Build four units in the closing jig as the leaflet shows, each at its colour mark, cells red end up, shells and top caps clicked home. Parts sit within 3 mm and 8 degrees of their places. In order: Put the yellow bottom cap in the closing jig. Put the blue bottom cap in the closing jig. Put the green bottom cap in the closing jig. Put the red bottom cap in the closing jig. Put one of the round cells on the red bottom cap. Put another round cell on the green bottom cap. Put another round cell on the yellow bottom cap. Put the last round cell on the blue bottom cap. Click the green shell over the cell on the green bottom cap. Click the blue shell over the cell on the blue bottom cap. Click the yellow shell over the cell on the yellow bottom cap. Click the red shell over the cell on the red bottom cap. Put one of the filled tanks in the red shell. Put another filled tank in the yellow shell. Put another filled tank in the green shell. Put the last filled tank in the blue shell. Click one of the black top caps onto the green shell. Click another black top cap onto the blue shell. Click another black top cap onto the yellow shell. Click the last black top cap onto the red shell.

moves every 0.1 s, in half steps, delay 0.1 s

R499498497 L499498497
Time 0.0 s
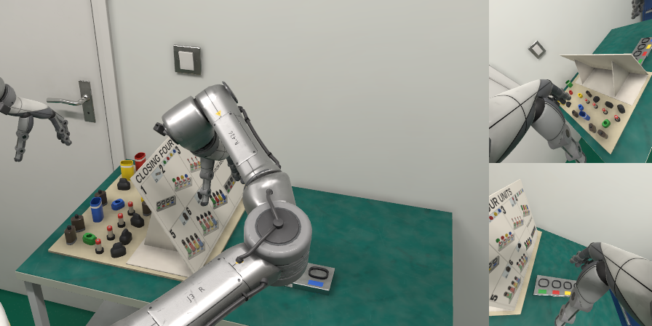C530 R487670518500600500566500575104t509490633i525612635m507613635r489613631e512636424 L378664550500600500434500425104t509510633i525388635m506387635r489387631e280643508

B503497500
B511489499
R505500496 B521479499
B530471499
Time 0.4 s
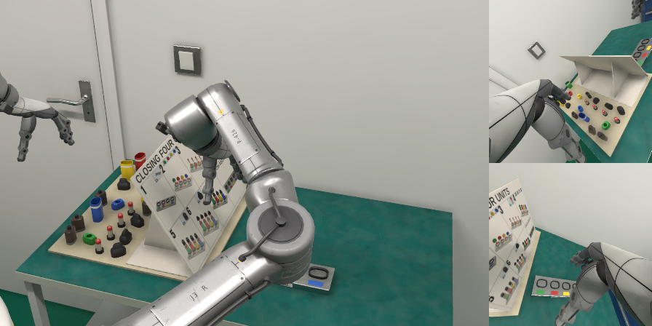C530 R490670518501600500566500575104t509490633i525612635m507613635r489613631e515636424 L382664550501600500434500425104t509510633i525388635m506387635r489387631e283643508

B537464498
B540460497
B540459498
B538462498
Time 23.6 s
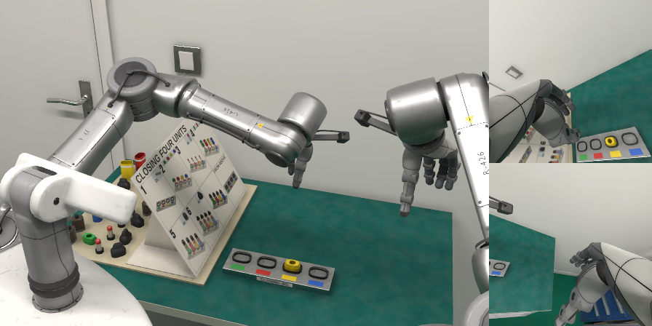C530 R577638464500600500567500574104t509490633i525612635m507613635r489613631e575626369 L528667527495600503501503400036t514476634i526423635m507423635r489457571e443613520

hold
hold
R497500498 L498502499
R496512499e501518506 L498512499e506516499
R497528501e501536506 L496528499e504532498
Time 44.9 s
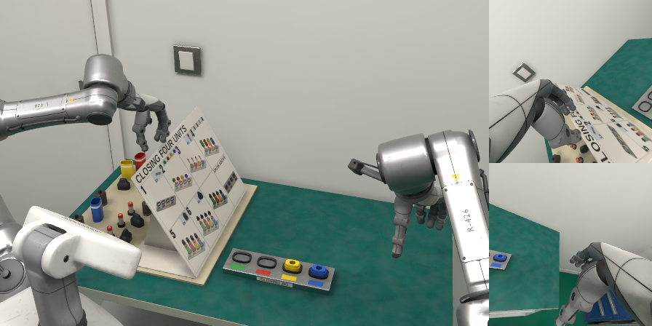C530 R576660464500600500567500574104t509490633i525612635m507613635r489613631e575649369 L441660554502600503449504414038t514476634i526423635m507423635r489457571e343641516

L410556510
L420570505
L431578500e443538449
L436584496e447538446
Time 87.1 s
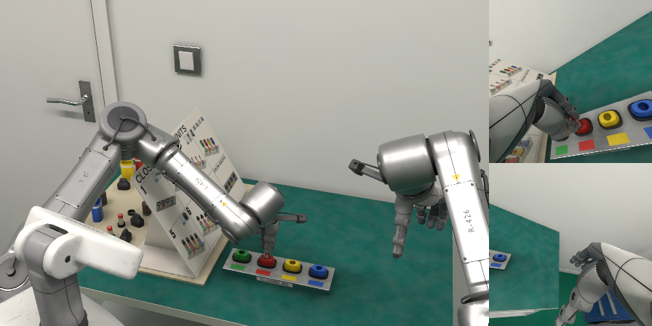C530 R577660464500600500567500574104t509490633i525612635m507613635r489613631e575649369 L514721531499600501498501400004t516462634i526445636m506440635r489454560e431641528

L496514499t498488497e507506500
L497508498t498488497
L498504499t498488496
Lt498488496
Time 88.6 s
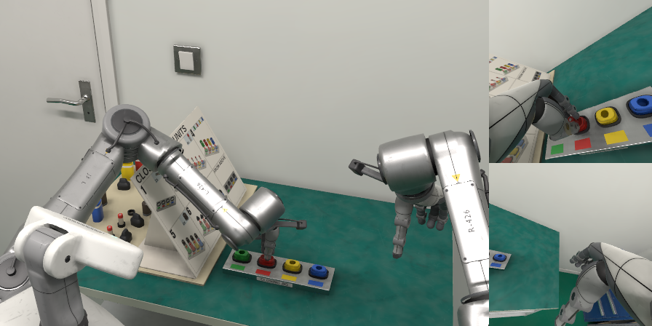C530 R577660464500600500567500574104t509490633i525612635m507613635r489613631e575649369 L514725531499600501498501400007t516464635i526444636m507438635r489454560e432642528

L497486501t499505500i500494500m500495500r500500501
L494462501t499508500i500486500m500490500r500502505
L481440507t499509500i499483500m500489500r500503507
L461428513t499505500i500489500m500493500r500503507
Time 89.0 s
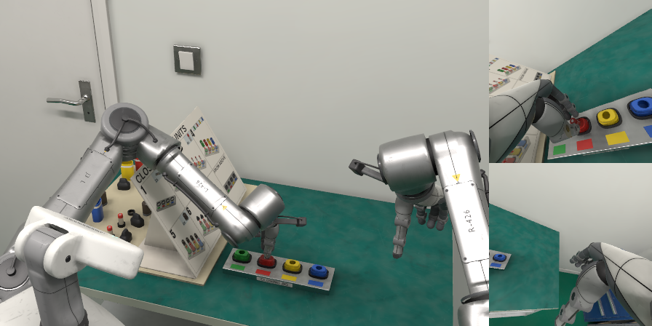C530 R577661464500600500567500574104t509490633i525612635m507613635r489613631e575649369 L513722531500600501498501400017t515469634i526437636m507433635r489454562e431641528

L446424517t500501500i500497500m500498500r500501506e438460500
L437424523t500499500r500500504e429460499
L433426526499502502500e422466499
L429426528t500499500r500500501
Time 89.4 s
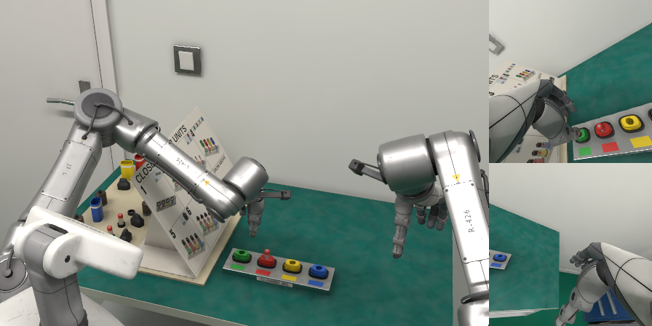C530 R576660464500600500567500574104t509490633i525612635m507613635r489613631e575649369 L503706535500600501498501400030t515473634i526427636m507427635r489457570e417632528

L427426529
L428428527500502500500
L428430527
L427430529
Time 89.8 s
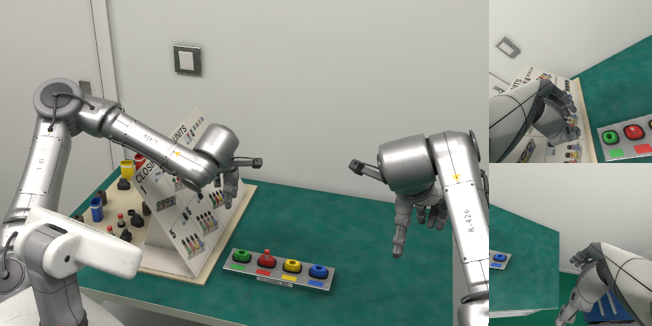C530 R576660464500600500567500574104t509490633i525612635m507613635r489613631e575649369 L488690541500600501496501400029t515472634i526427636m507427635r489457571e398627527

L425432530499502502500e426492485
L425432530e428494482
L424432532502502501500e432500484
L425436535502504501500e435508486
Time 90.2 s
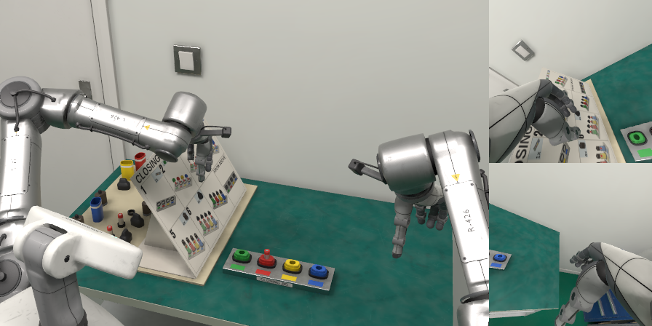C530 R576660464500600500567500574104t509490633i525612635m507613635r489613631e575649369 L472675548500600500495500400029t515472634i526427636m507427635r489457571e379625524

L424442536499504502500e438510486
L422446540499504502500e440514485
L420456543500506500500e440520485
L413470546500506500500
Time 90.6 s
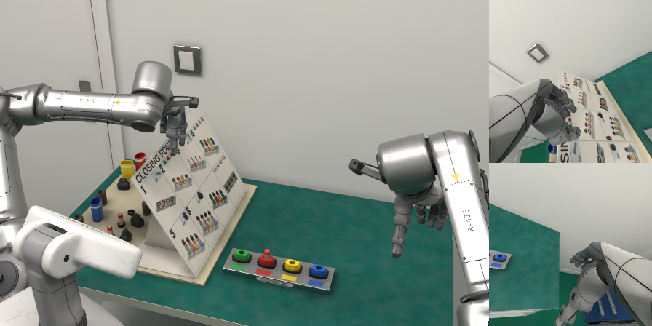C530 R576660464500600500567500574104t509490633i525612635m507613635r489613631e575649369 L455662557500600500491500400029t515472634i526427636m507427635r489457571e364628521

L411496545502506501500
L414526540502506501500
L423548531500504500500
L430566524500504500500
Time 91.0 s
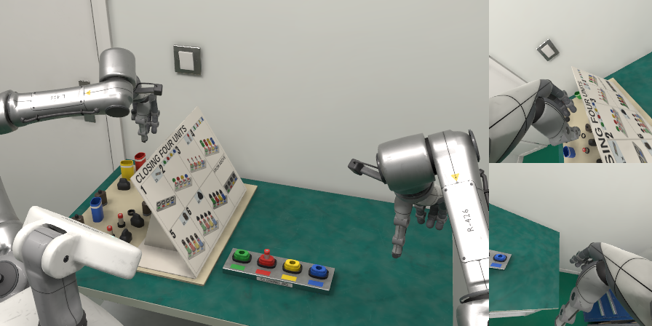C530 R576660464500600500567500574104t509490633i525612635m507613635r489613631e575649369 L436661567500600500486500401029t515472634i526427636m507427635r489457571e349636517

L439576517500506500500
L445582512
L450588508500504500500
L456592505500504500500
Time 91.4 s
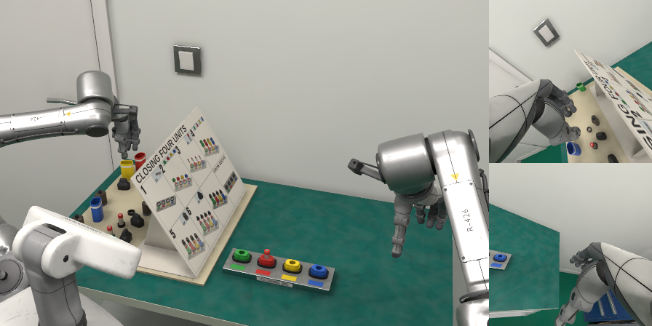C530 R576660464500600500567500574104t509490633i525612635m507613635r489613631e575649369 L422678572500600500483500401029t515472634i526427636m507427635r489457571e336646512

L462594504500502500500
L469594504
L478594500
L487592498
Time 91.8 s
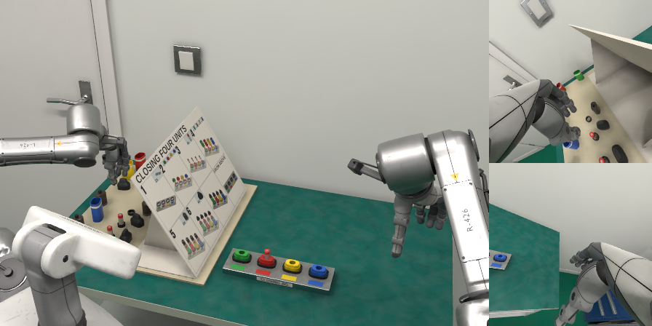C530 R576660464500600500567500574104t509490633i525612635m507613635r489613631e575649369 L414699573499600500481500402029t515472634i526427636m507427635r489457571e329652507

L494576498
L497554498
L499534497
L501514496
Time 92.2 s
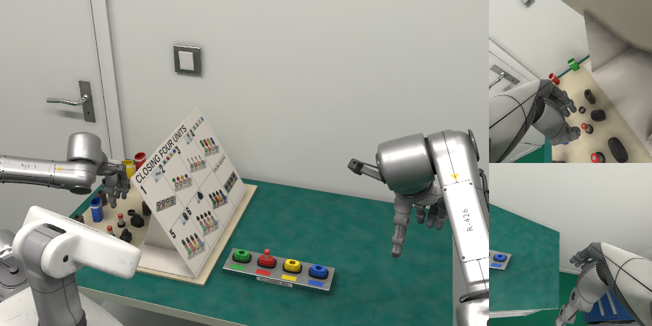C530 R576660464500600500567500574104t509490633i525612635m507613635r489613631e575649369 L412716573499600500481500402029t515472634i526427636m507427635r489457571e328653507

L499502497
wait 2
L501498498
hold
L499510497
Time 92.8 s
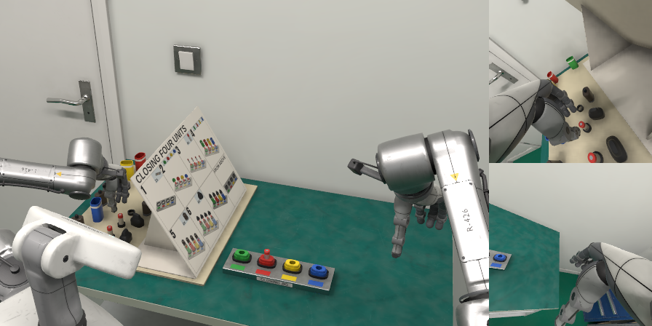C530 R576660464500600500567500574104t509490633i525612635m507613635r489613631e575649369 L412718573500600500481500402029t515472634i526427636m507427635r489457571e328653507

L501532496
L502544497
L501538498501502498500
L499524497
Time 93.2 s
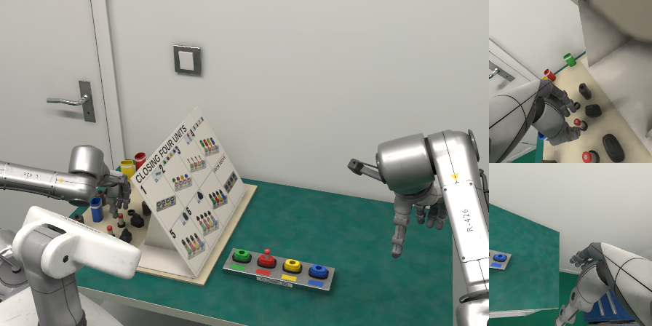C530 R576660464500600500567500574104t509490633i525612635m507613635r489613631e575649369 L413725573500600500481500402029t515472634i526427636m507427635r489457571e329653508

L501510496
hold
hold
hold
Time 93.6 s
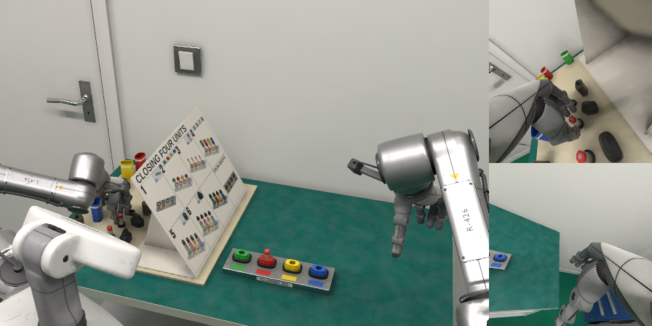C530 R576660464500600500567500574104t509490633i525612635m507613635r489613631e575649369 L413728573500600500480500402029t515472634i526427636m507427635r489457571e329654509

hold
hold
L499496497
hold
L502496497
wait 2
L496500499500498500500t500498500i500503500m500502500
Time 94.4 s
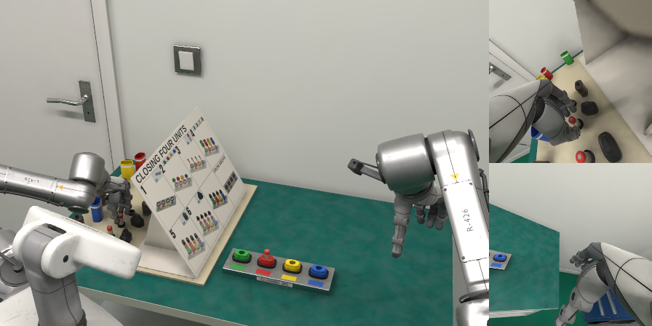C530 R576660464500600500567500574104t509490633i525612635m507613635r489613631e575649369 L413728573500600500480500402029t515472634i526427636m507427635r489457571e329654509

L496502499t501494500i500506500m500505500
L496502499i500507500m500505500
Lt501495500i500507500m500505500
L499498497t501496500i500507500m500505500
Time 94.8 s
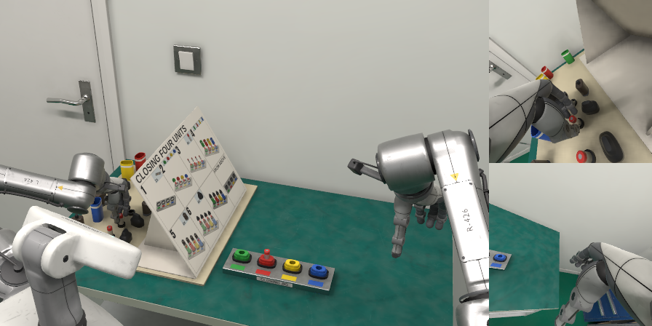C530 R576660464500600500567500574104t509490633i525612635m507613635r489613631e575649369 L412729573500600500481500402018t516467634i526433636m507432635r489457571e329654509

Lt501496500i500507499m500505500
Lt501496500i500507499m500505500
Lt500500499i499502500m500505500
L499496497m500505500
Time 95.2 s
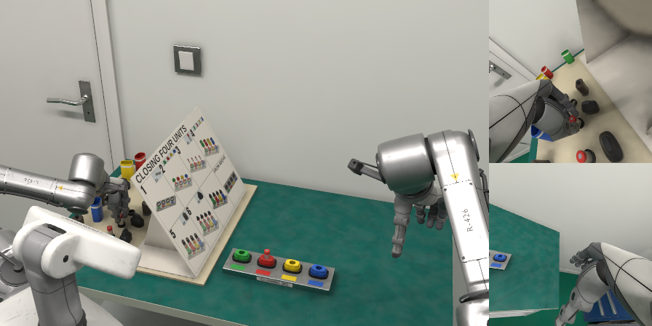C530 R576660464500600500567500574104t509490633i525612635m507613635r489613631e575649369 L412729573500600500481500402009t516464635i527440636m507438635r489457571e329654509

L499486497499500502500m500505500
L499474497t500499500i500503499m500501499
L501456498t501493499i500505498m500501498r500500499
L501440498t501488497i499507498m500503498r500500497
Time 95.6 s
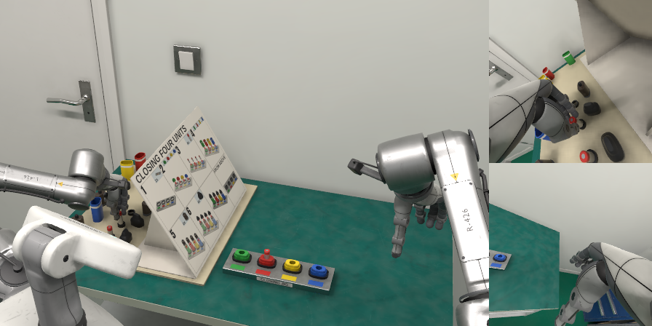C530 R576660464500600500567500574104t509490633i525612635m507613635r489613631e575649369 L412725573500600500481499402008t516465634i526441636m507441635r489457571e329654508

L501420498t501486496i498507498m499505498
L501404498t501492498i498505498m500503499r500500497
L505394496t500491497i498507497r500500497
L512390493500502500500t500490497m500503498r500500497
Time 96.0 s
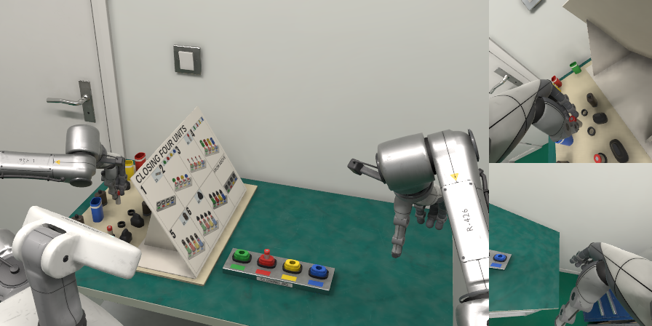C530 R576660464500600500567500574104t509490633i525612635m507613635r489613631e575649369 L413707573500600500481500402005t516463634i526440636m507442635r489457567e327653506

L519390493t501489496i498508497r500500497
L525392490t501489496r500499497
L535394487t500489497r500499497
L541396484499502502500t500489497
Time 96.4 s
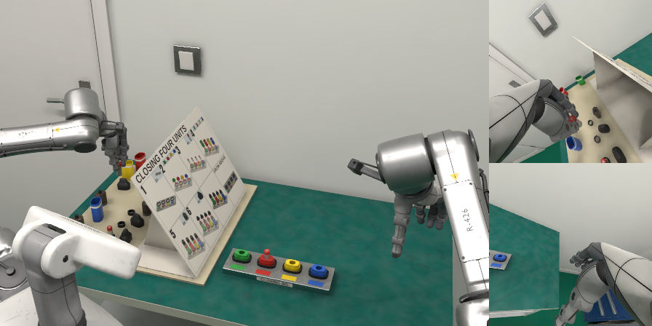C530 R576660464500600500567500574104t509490633i525612635m507613635r489613631e575649369 L417684572500600500480500402005t516462633i525440636m507442634r489456563e330650508

L549400484t500489497r500499498
L557406482502502501500t500489497e559456531
L566414479502500501500t500491497i499507497m500502499r500499499
L576424475502496501500t500492498i499507498m500502500r500498499
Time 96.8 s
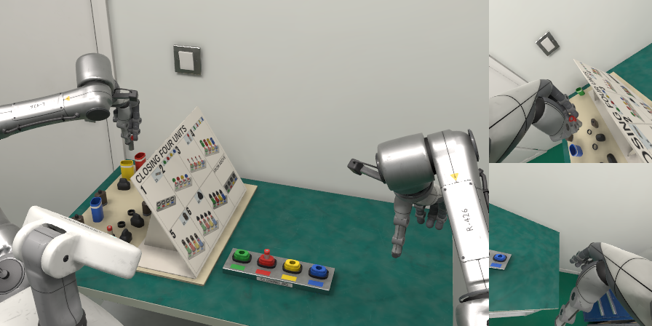C530 R576660464500600500567500574104t509490633i525612635m507613635r489613631e575649369 L428663568500600500479500402005t516463634i525440636m507442634r489455561e341643515

L588452471500490500500t500493498i499506498m500501500
L596480467503482499500t500492498i498507498m500502499
L596512462503478499500t500491497m500503498e587462523
L590538461503474499500t500489497i498508497
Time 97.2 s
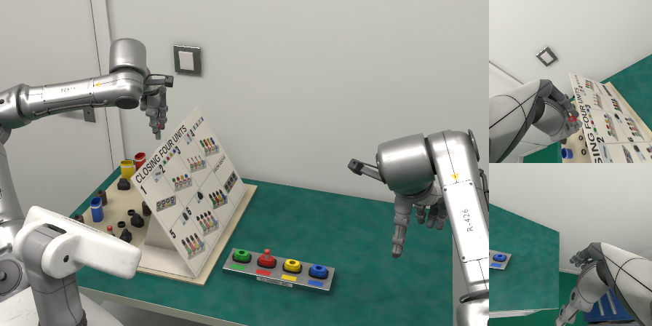C530 R576660464500600500567500574104t509490633i525612635m507613635r489613631e575649369 L448655562500600501489501401005t516463634i526440636m507442635r489453560e358633521

L580554461504472501500t500489497
L573564461504472501500t500489497
L570572462503470499500t500489497
L567576463503468499500t500489497e597494516
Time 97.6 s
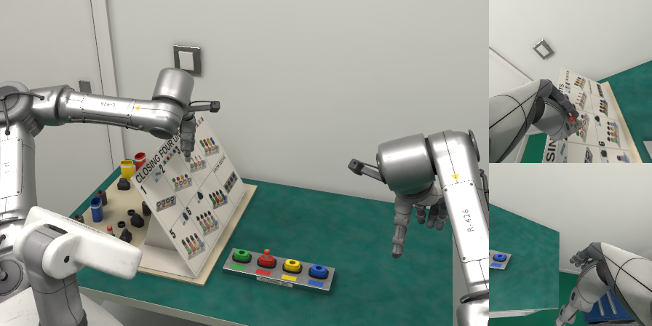C530 R576660464500600500567500574104t509490633i525612635m507613635r489613631e575649369 L466668554499600503510503401005t516462634i526441636m507442634r489453560e376628525

L564578463503468499500t500489496e603494510
L563580462503468499500t500489496e608486499
L560580463503468499500t500489496e613490492
L557580463502468501500t500489497e615492484
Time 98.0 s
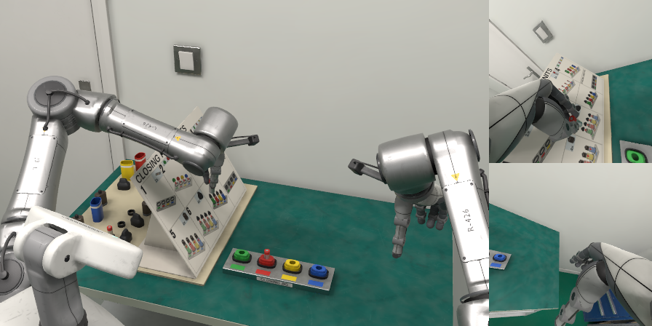C530 R576660464500600500567500574104t509490633i525612635m507613635r489613631e575649369 L480686546498600505534506406005t517462634i526440636m507442634r489453560e398626527

L555582467502470501500t499489497e615504484
L554584468503474502500t499489497e611520486
L547584471502478501500t499489497e604520479
L538580475503480499500t499489496e590522480
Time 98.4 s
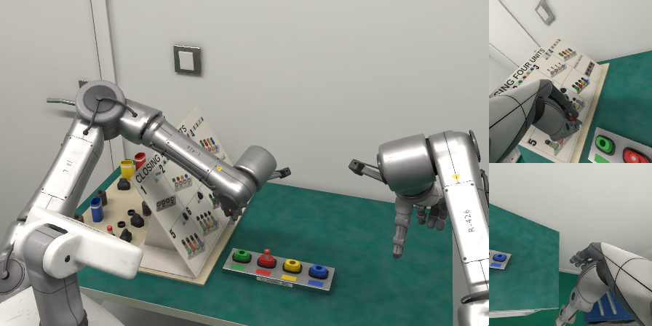C530 R577661464500600500567500574104t509490633i525612635m507613635r489613631e575649369 L493705539495600506554508416005t516462634i526441636m507442634r489453560e423626523

L523560484503486499500t499489496
L507542493500492500500t499489496
L498524499t499489497
L497510501499498497500t499493498i498507497m500501500
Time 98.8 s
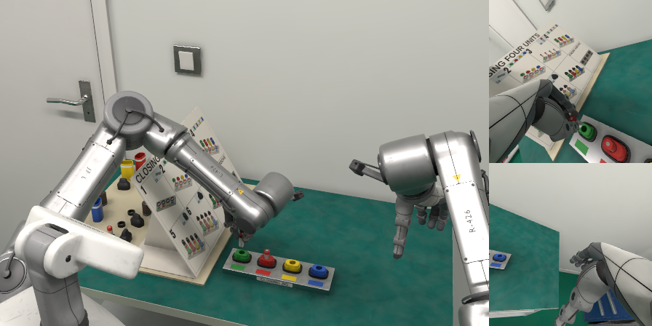C530 R577661464500600500567500574104t509490633i525612635m507613635r489613631e575649369 L497717536493600507562509422005t517462634i526441636m507442634r489453560e436631521

L498502499t499493498
Lt499493498
Lt499493498
Lt499493498
Lt499492498
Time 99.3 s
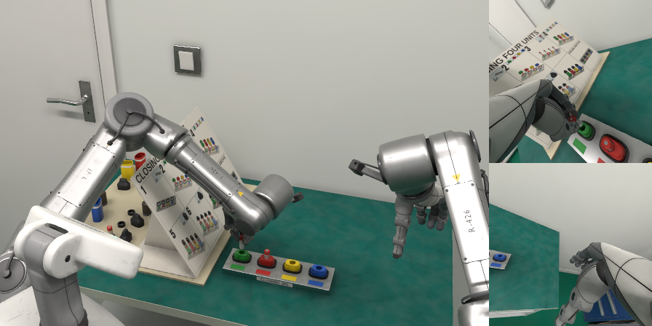C530 R577661464500600500567500574104t509490633i525612635m507613635r489613631e575649369 L498718536494600507562509422006t516463634i526440636m507442635r489453560e437632521

Lt499492498i499506498
Lt499492498
Lt499492498
L497500501t499493498
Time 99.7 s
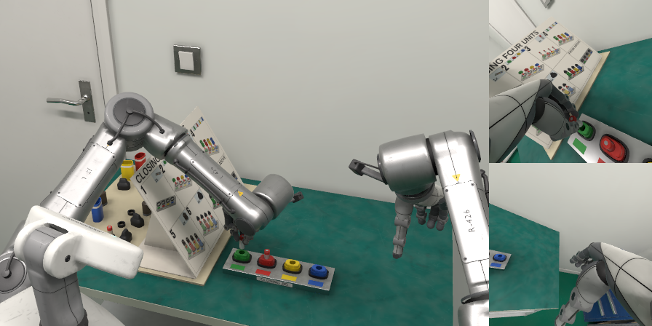C530 R577660464500600500567500574104t509490633i525612635m507613635r489613631e575649369 L498718536494600507562509422006t516463634i526440636m507441635r489453560e437632521

L494500501t499493498i498507498
Lt499493498
Lt499493498
Lt499493498
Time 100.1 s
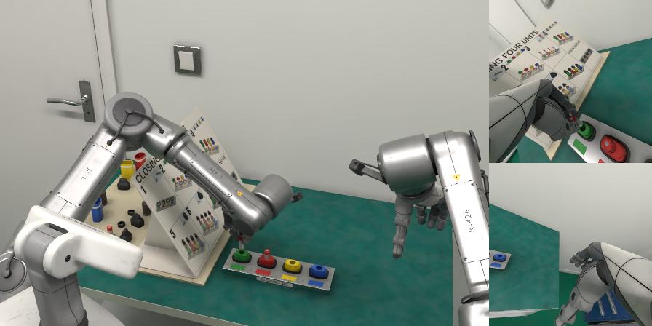C530 R577660464500600500567500574104t509490633i525612635m507613635r489613631e575649369 L497718536495600507562509422006t516463634i526440636m507441635r489453560e436632521

Lt499492498
L497502501497500498500t499492498
L496506499488500492500t499492498
L494508498487500491500t499492497
L494506498t499492497
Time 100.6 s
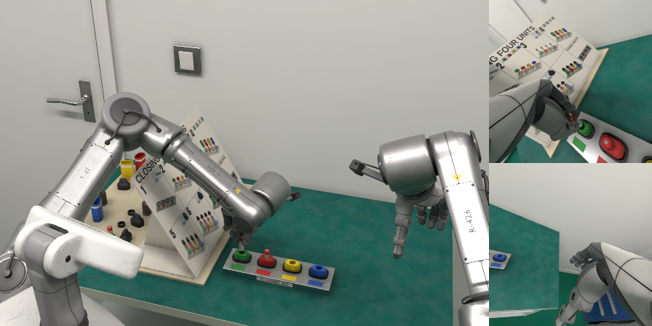C530 R577661464500600500567500574104t509490633i525612635m507613635r489613631e575649369 L497719536498600501562502422006t516463634i526440636m507441635r489453560e434633523

L496508499t499492498
L498512499t498493498
L498516499t498492498
L498516499t498492498
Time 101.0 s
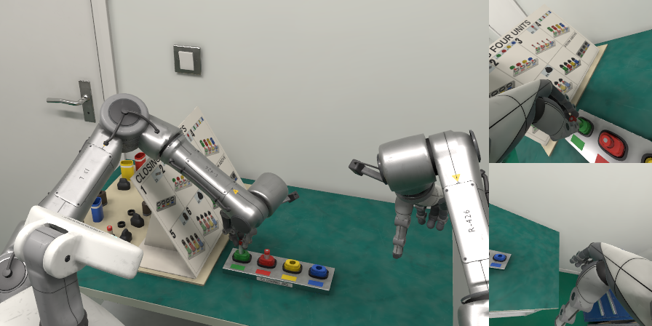C530 R577660464500600500567500574104t509490633i525612635m507613635r489613631e575649369 L497722536499600500562501422006t516463634i526441636m507441635r489453560e433634524

L497512501t498492498
L497508501t498492497m500501500
L496504499t498492497
L497502498t498492497
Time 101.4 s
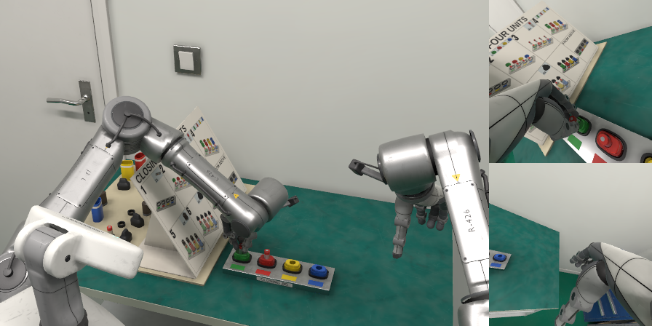C530 R577660464500600500567500574104t509490633i525612635m507613635r489613631e575649369 L497725536499600500563501422006t516463634i526440636m507441635r489453560e434636524

Lt498492498
Lt498493498
Lt498492498
Lt498492497
Lt498492497
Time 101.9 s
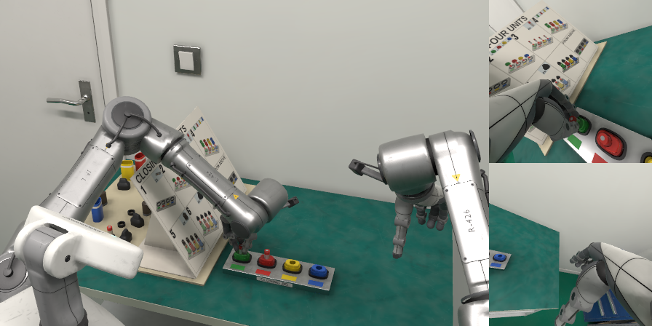C530 R577660464500600500567500574104t509490633i525612635m507613635r489613631e575649369 L497725536499600500563501422006t516463634i526441636m507441635r489453560e434636524

L497500501t499496499i499503499
Lt500500501i500501500m500501500
Lt500501500i500499500m500499500
hold
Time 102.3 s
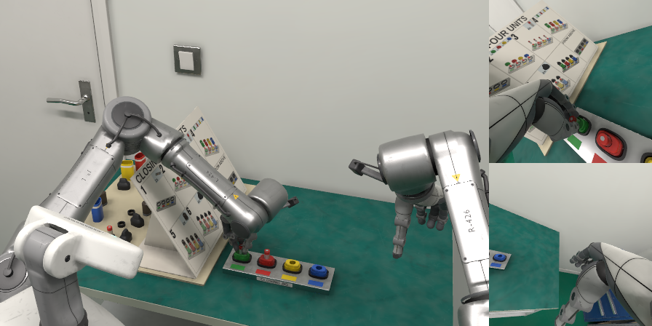C530 R577660464500600500567500574104t509490633i525612635m507613635r489613631e575649369 L497725536499600500562501422007t516464634i526440636m507442635r489453560e434636525

L497502501t500500499i500499500m500498500
Lt500501500i500498500m500498500
L496486499t499505500i500494500m500494500
L494460501t499509500i499489499m500489500r500502505
